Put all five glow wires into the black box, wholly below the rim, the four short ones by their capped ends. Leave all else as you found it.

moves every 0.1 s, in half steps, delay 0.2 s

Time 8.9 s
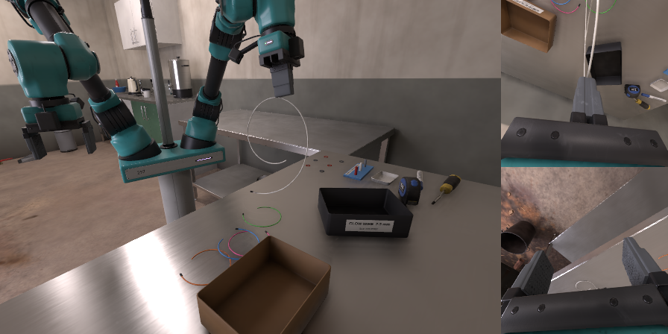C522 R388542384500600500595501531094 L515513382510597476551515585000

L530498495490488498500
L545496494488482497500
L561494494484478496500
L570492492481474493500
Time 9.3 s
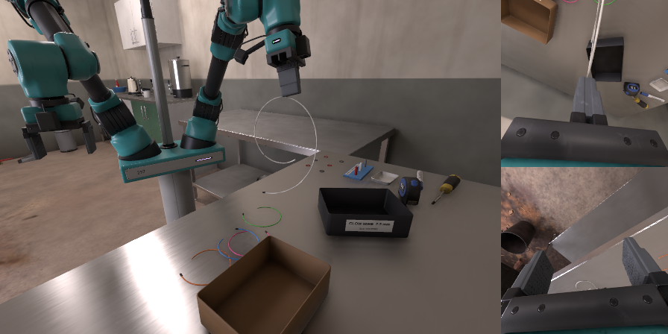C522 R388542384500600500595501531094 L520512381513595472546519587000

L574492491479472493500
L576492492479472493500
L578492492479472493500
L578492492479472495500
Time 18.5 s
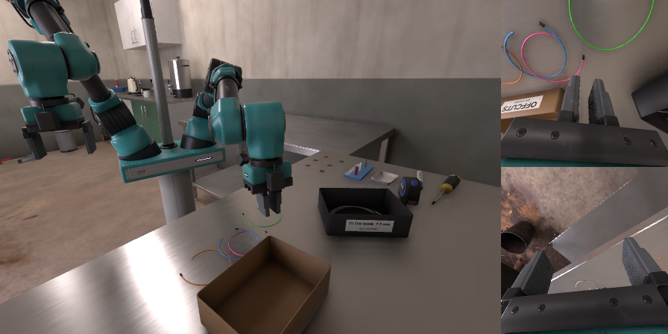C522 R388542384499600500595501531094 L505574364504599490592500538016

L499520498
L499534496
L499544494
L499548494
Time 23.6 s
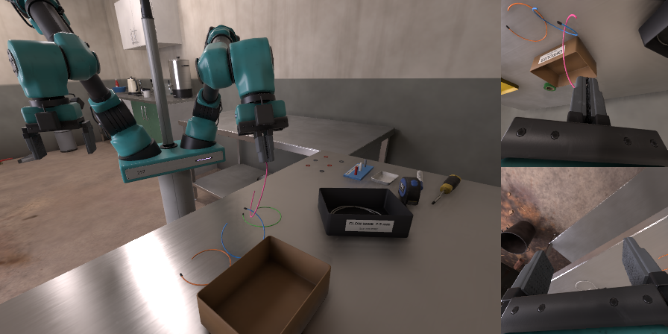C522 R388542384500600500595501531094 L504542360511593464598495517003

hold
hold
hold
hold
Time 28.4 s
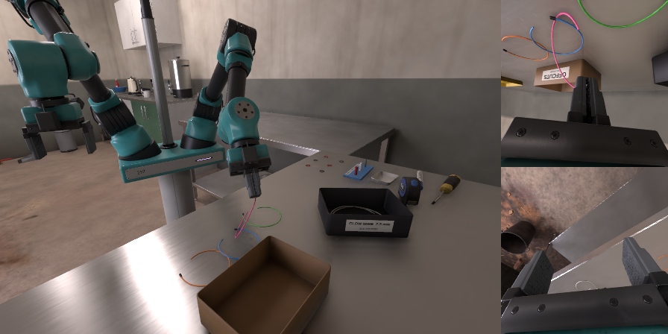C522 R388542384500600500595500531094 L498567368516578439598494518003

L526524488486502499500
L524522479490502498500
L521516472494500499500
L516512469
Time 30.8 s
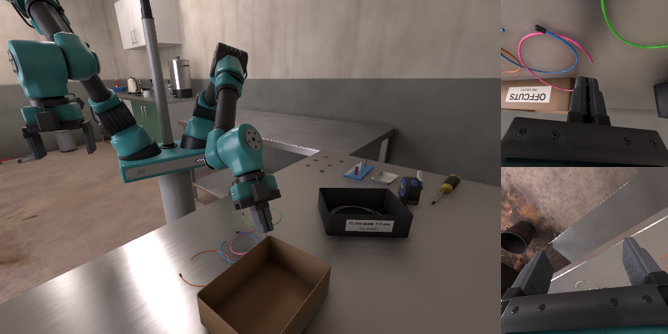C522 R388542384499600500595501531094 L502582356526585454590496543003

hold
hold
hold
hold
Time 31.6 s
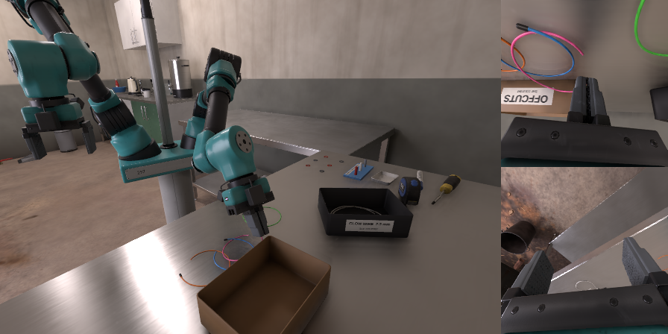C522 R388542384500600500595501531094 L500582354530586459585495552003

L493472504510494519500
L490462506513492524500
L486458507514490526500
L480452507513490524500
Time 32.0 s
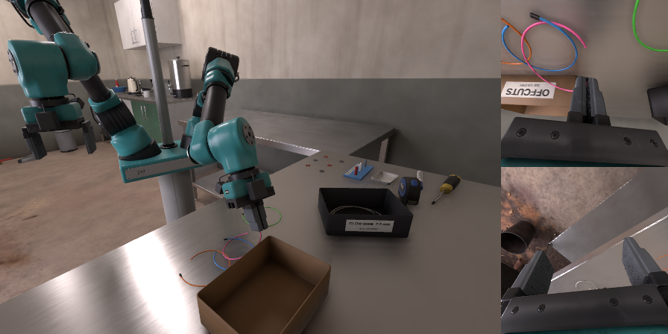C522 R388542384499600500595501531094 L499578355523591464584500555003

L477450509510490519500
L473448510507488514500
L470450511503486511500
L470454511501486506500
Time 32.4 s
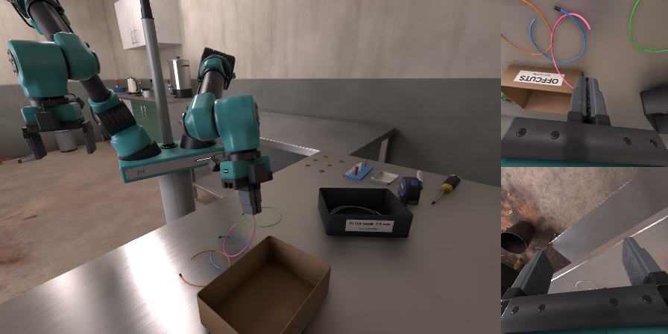C522 R388542384499600500595501531094 L495568356509596474579509561003

L475462510499488504500
L482472508500490502500
L488482505500494502500
hold
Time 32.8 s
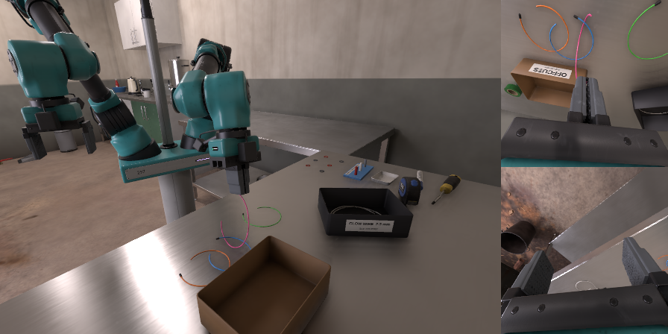C522 R388542384500600500595501531094 L489558359506597476571513569003

hold
L500500500
hold
hold
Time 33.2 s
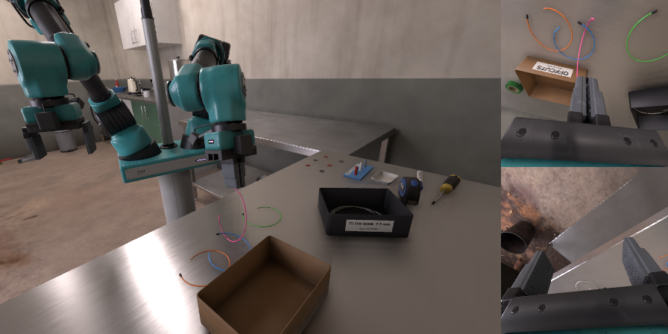C522 R388542384500600500595501531094 L487555360506597475569514571003

hold
hold
L499500498500508498500
L497500495503518497500
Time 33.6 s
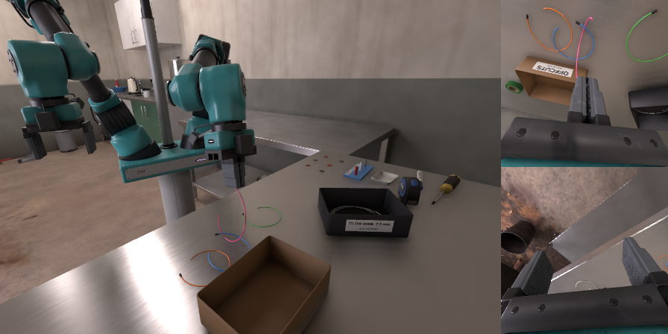C522 R388542384500600500595501531094 L487555360506597475569514571003

L494500492503530495500
L488500489502544490500
L484498488503554488500
L482498487505560487500
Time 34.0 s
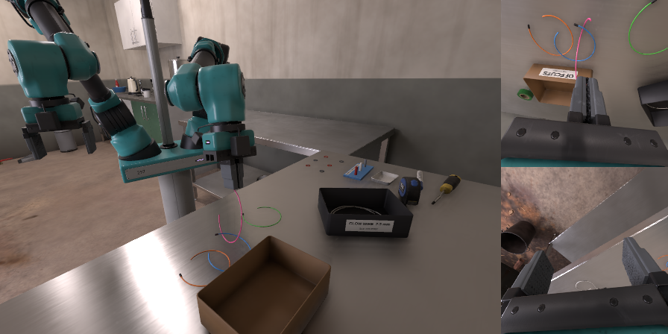C522 R388542384499600500595501531094 L486555358505597476581510558003

L482498487505562487500
L480498489505562487500
L477498492503562486500
L475500494503562486500
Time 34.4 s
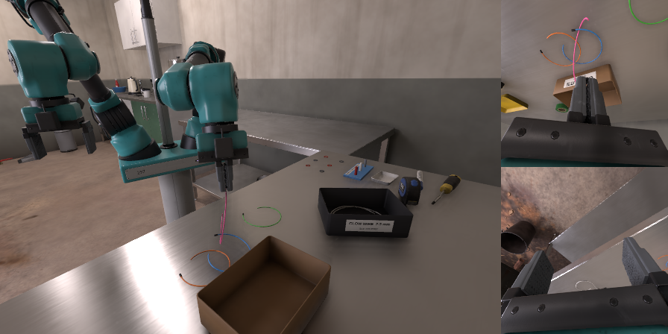C522 R388542384499600500595501531094 L482555356504597477599499515003

L476498498505562487500
L477500501505562487500
L478500505503562486500
L480500507505562489500
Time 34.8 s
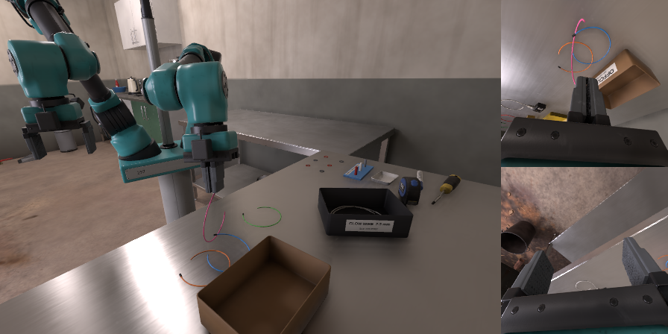C522 R388542384499600500595501531094 L477555355504598479594489468003

L479498509505562489500
L479500511505562489500
L482500514505562489500
L486502517505562489500
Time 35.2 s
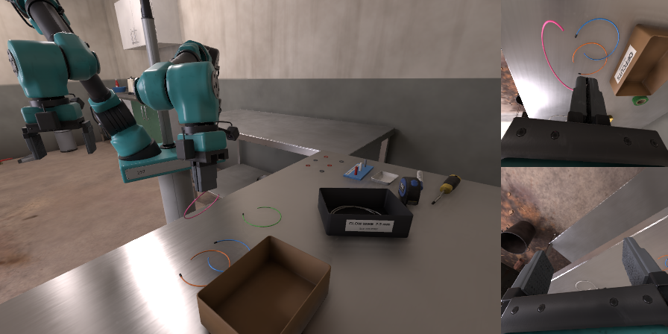C522 R388542384500600500595501531094 L472554357503598480567483428003

L487498518503562488500
L489498520503562488500
L491500518504558491500
L496500517504550493500
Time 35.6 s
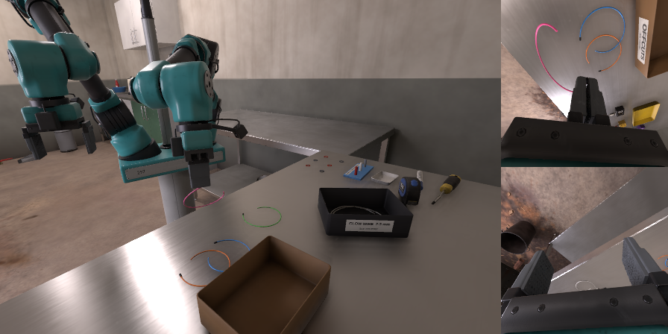C522 R388542384500600500595501531094 L469554360503598482525482405003

L497500514503536495500
L498500508501522496500
L499500504500510498500
hold
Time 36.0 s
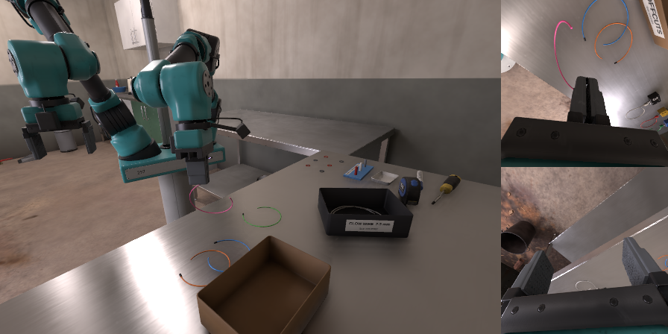C522 R388542384500600500595500531094 L468554363503599483491484402003

hold
L498500500500500500500
hold
L500500500
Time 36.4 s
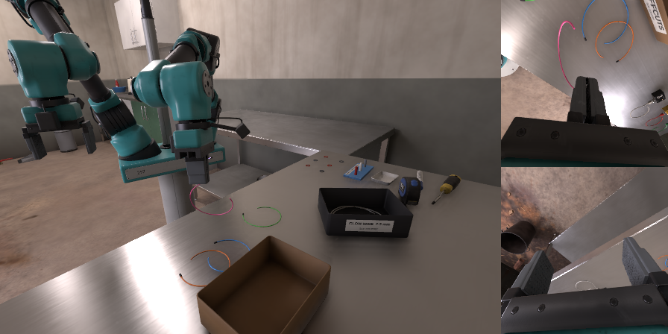C522 R388542384500600500595501531094 L468555364503599483488484402003

hold
hold
hold
hold
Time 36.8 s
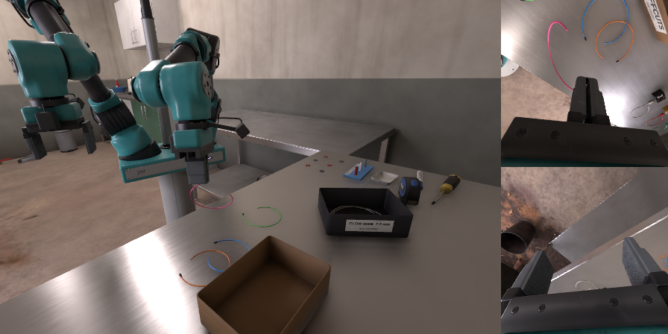C522 R388542384500600500595501531094 L468555364503599483488484402003

hold
hold
hold
hold
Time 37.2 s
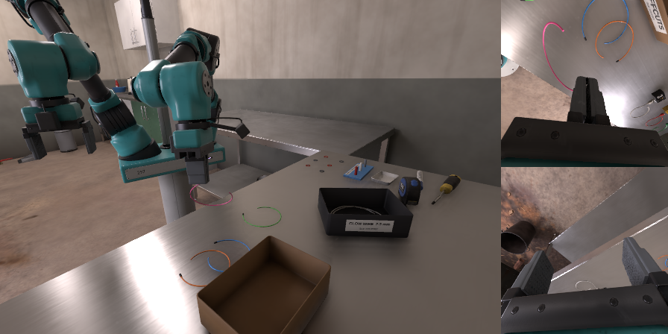C522 R388542384500600500595501531094 L468554364503599483488484402003

hold
hold
hold
hold
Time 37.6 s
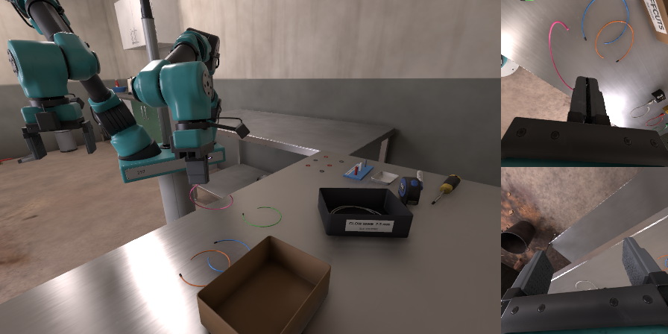C522 R388542384500600500595501531094 L468554364503599483488484402003

hold
hold
hold
hold
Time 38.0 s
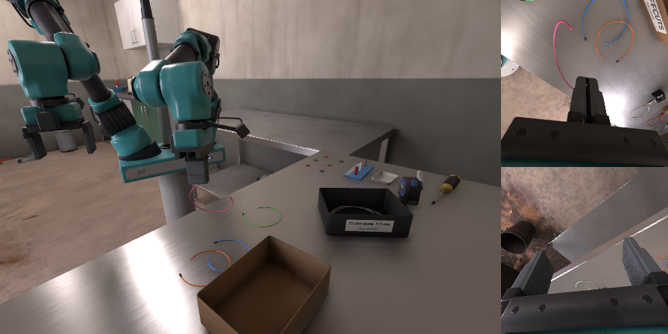C522 R388542384500600500595501531094 L468554364503599483488484402003

hold
hold
hold
hold
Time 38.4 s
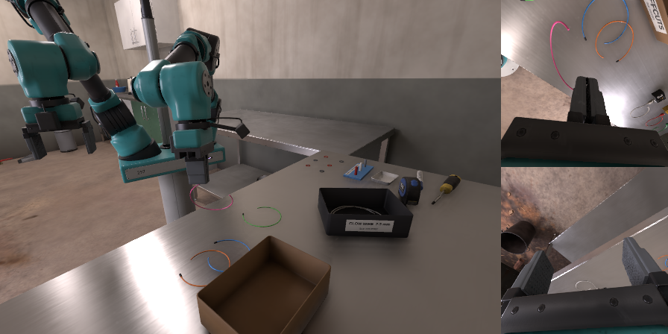C522 R388542384500600500595501531094 L468554364503599483488484402003

hold
hold
hold
hold
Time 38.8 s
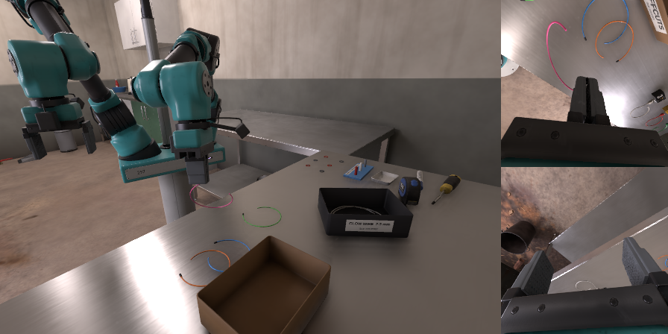C522 R388542384500600500595501531094 L468554364503599483488484402003

hold
L510496500500498500500
L524490502498494500500
L542482504496486501500
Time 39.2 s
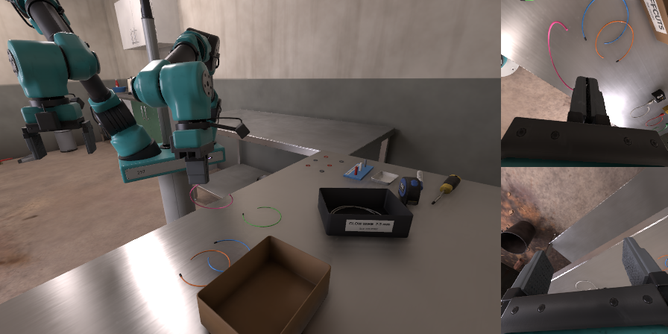C522 R388542384500600500595501531094 L468554364503599483488484402003

L560476507495480503500
L581470507495476503500
L593464508493470502500
L598464512491468502500
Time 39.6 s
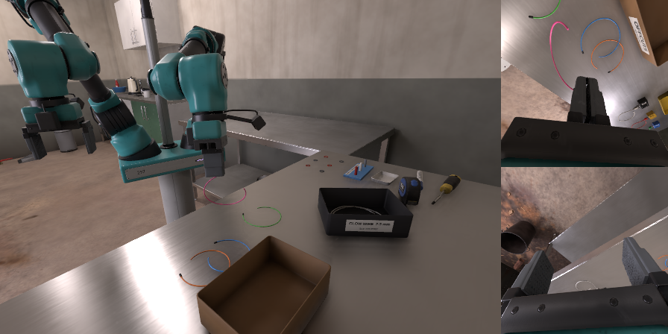C522 R388542384500600500595500531094 L479550365504598481500481402003

L600466512491468502500
L600474510489468501500
L599484510485470501500
L600488510482470500500
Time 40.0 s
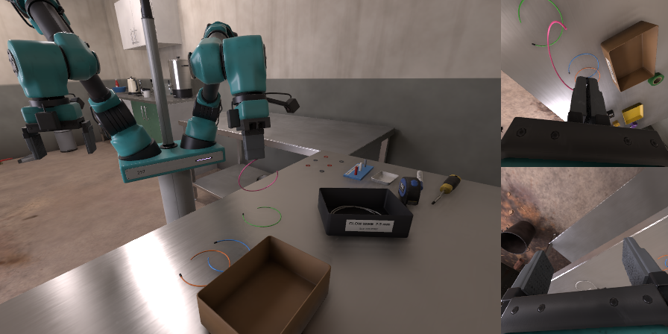C522 R388542384500600500595500531094 L501542367507597476524475406003

L600494510480468499500
L600500510480468499500
L600500510480470499500
L600500510480470499500
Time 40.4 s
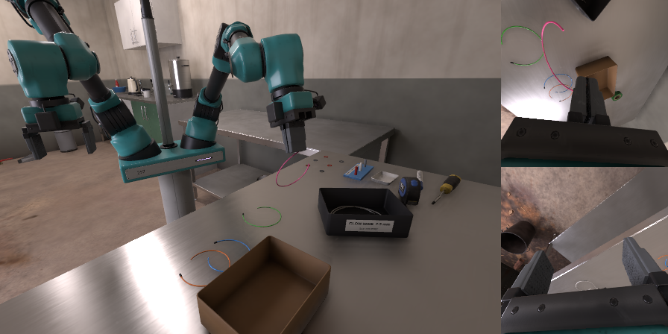C522 R388542384500600500595500531094 L523541369514593465545463419003

L599500510480470499500
L588506509482472500500
L576514508485476501500
L558526506490482500500
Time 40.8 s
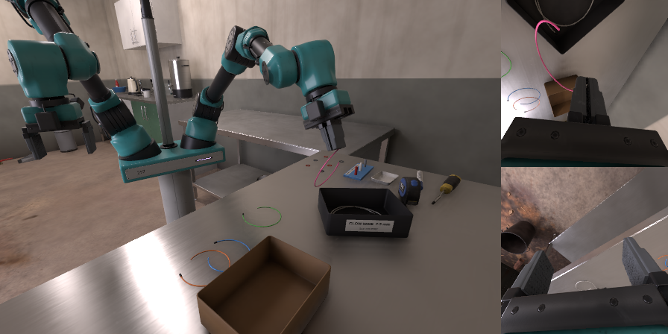C522 R388542384500600500595500531094 L545541371523587456562452438003

L540540504496488501500
L522556501501494502500
L508568500503498503500
L504574499505498503500
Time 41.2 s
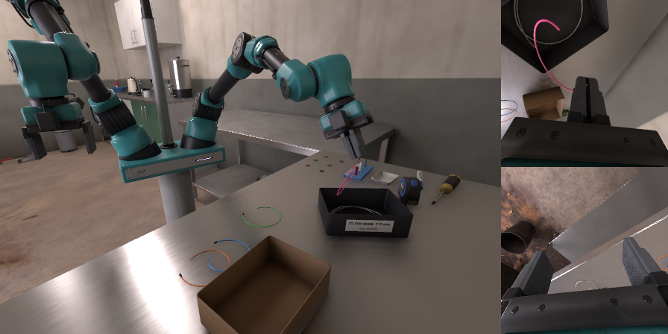C522 R388542384500600500595501531094 L556546373528584454569449449003

L507574498
L512574493502500500500
L518568492
L525562490499500498500
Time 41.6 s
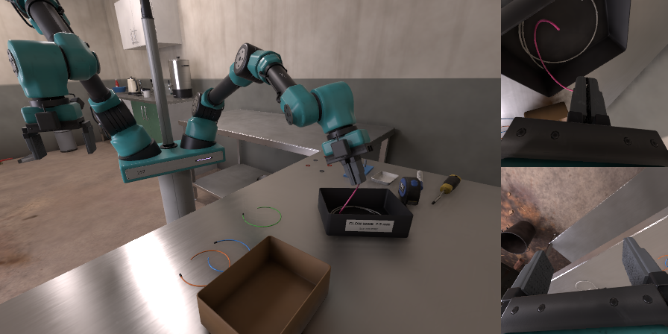C522 R388542384499600500595501531094 L558564372526586457571452448003

L528552486497500497500
L526544488497500497500
L521536491497500497500
L514526493497500497500
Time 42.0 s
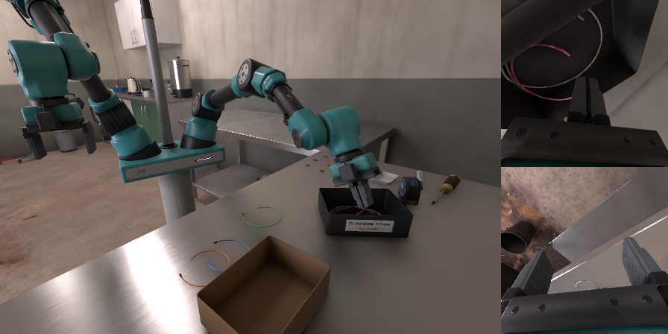C522 R388542384499600500595501531094 L563576370527586456570451448003

L507516496499500498514
L505508497
hold
hold
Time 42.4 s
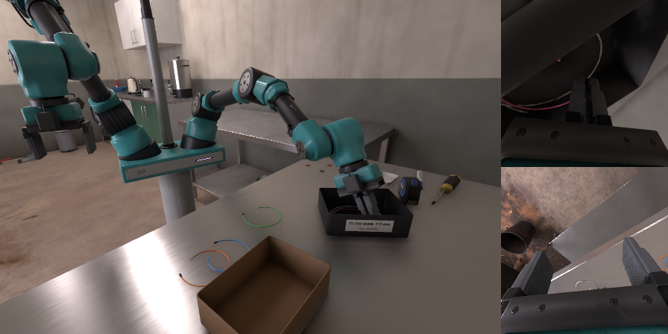C522 R388542384499600500595501531094 L566582368529584454569449449010

hold
hold
L500488502
L497474503
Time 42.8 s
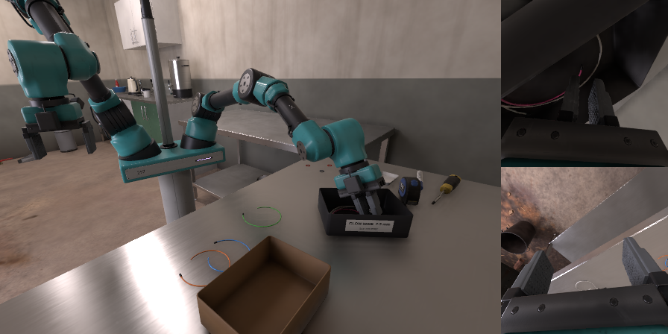C522 R388542384500600500595501531094 L566582368529584454569449449017

L490454506
L482444506502502500500
L462444503506508501500
L441456498510512502500
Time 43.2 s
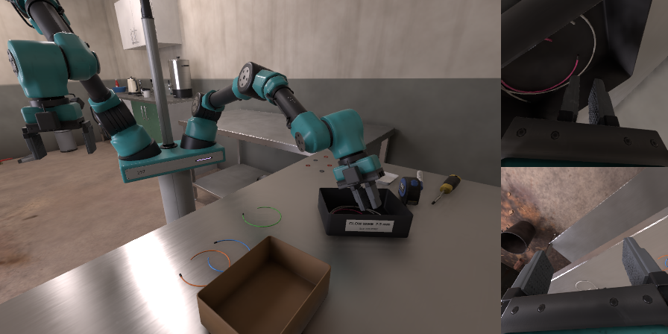C522 R388542384500600500595501531094 L565575369529584454569449449017

L418470492514518503500
L400484490517522504500
L392494488518524502500
L394498488518524502500
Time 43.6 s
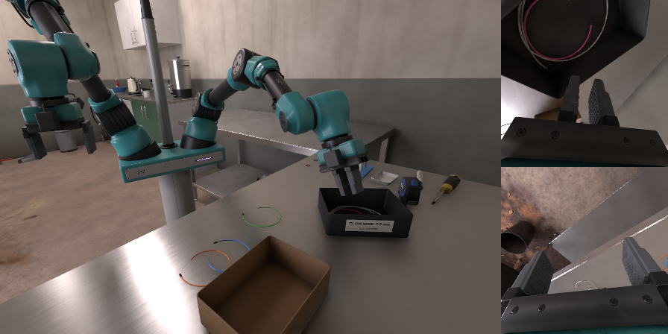C522 R388542384499600500595501531094 L550566368523588459564455438017

L392504486519524505500
L390510485519524505500
L392514486519526505500
L392516488521526505500
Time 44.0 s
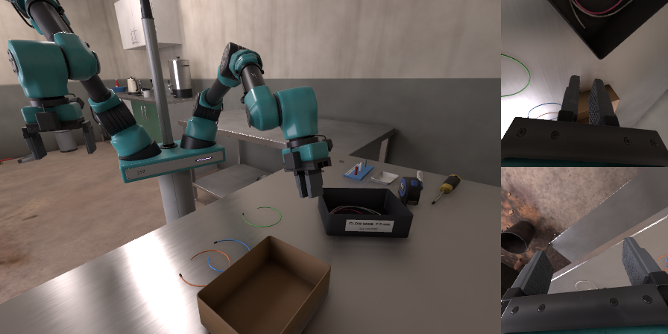C522 R388542384499600500595501531094 L526566366514594468552466421017

L392520486521524505500
L392518486519524505500
L392520486519526505500
L394518486519526505500
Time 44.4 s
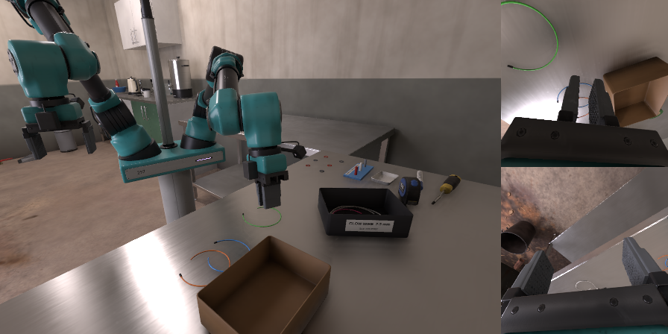C522 R388542384499600500595501531094 L502570363506598481536480409017

L402516488520522503500
L414514489518520502500
L436510492512514503500
L460508496508508502500
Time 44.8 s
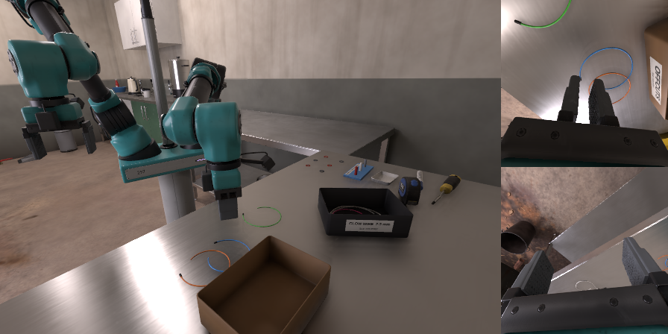C522 R388542384499600500595501531094 L480573360501600495519495402017

L484502498504504501500
hold
hold
hold
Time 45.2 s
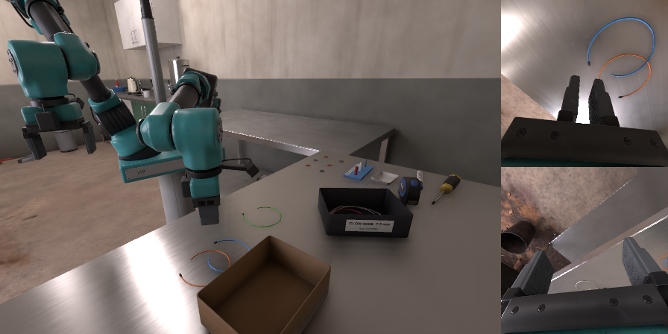C522 R388542384499600500595501531094 L472575359500600500513500401017

L500508498500498500500
L499520498500494500500
L499534496500488500500
L499544494500484500500
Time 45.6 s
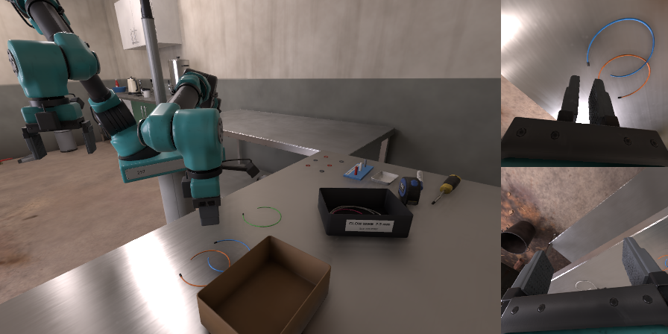C522 R388542384500600500595501531094 L472576359500600500514500401017

L499548494500484500500
L499544496500488500500
L500532498500492500500
L500522498
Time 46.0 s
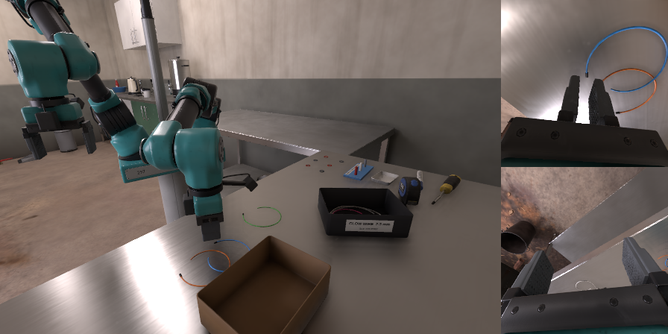C522 R388542384499600500595501531094 L472585358500600500525500403017

L500514500
L500508500
L500504500
hold
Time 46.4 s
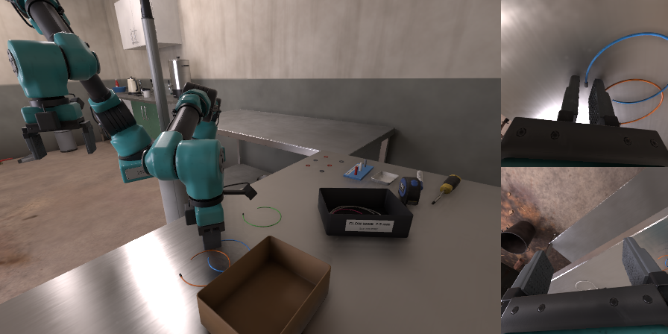C522 R388542384499600500595501531094 L472590358500600500527500404017

hold
L500504500500500500484
hold
hold
hold
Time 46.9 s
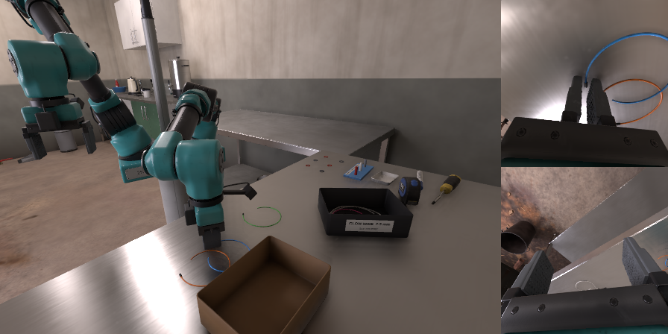C522 R388542384500600500595501531094 L472590358500600500528500404007

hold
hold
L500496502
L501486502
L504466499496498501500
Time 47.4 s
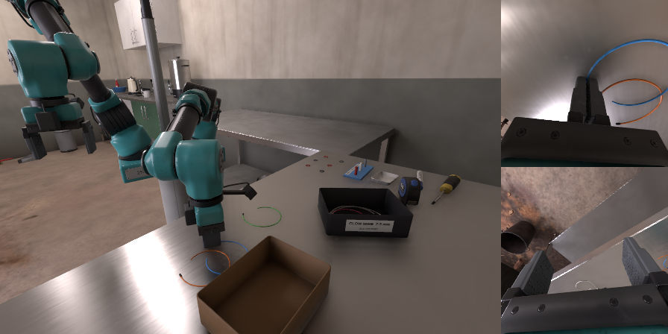C522 R388542384500600500595501531094 L472590358500600500528500404003

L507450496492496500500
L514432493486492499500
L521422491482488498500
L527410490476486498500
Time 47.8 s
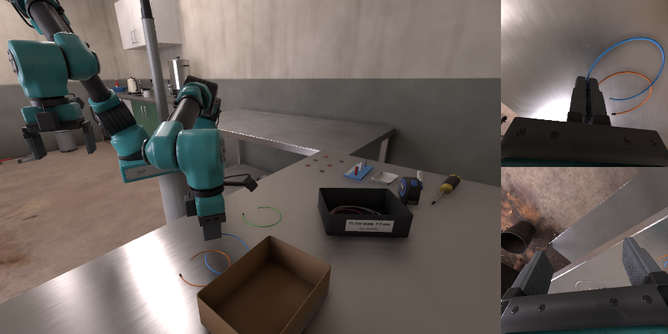C522 R388542384500600500595501531094 L473585358500600498529498404003

L527410490474486498500
L530408489472486497500
L530412487472486497500
L530416489474486498500
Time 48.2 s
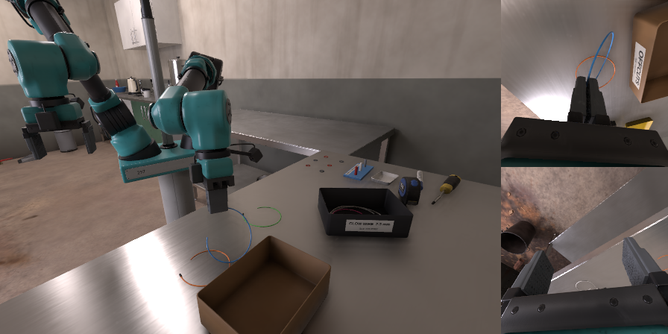C522 R388542384500600500595500531094 L478564355503598480538480410003

L523428491478488499500
L516446494484490498500
L511468497490494500500
L505488497
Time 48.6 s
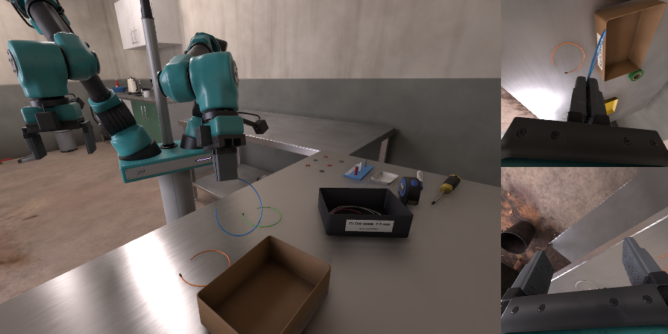C522 R388542384500600500595500531094 L484546353507592462547463420003

hold
L500500500
hold
hold
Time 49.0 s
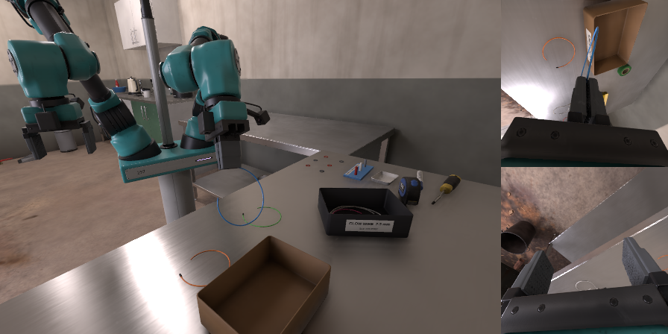C522 R388542384500600500595501531094 L486542352508590458549460423003

hold
hold
hold
hold
